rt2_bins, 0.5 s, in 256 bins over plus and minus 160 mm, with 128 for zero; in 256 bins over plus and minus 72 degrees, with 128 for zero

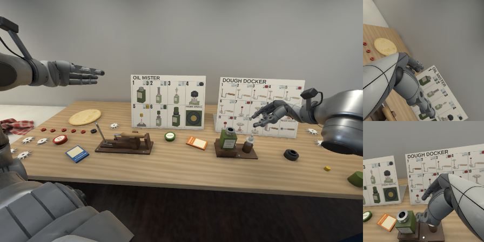R 632 13 195, -13 66 -74, 98 20 1, 22, tips 14 24 134, 17 77 136, 6 47 80, -11 43 71. L 377 546 358, 91 -32 -24, -24 -92 32, 104, tips 9 10 133, 25 -112 135, 6 -113 135, -11 -113 131. Base. Camera 128 47 494, 69 42 -59, 52 -86 0

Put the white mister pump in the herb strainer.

0 143 87 87 127 129 114 206 129 126 128 128 131 128 128 128 129 128 128 128 128 128 128 128 128 128 0 128 128 128 128 128 128 128 128 128 128 128 128 128 128 128
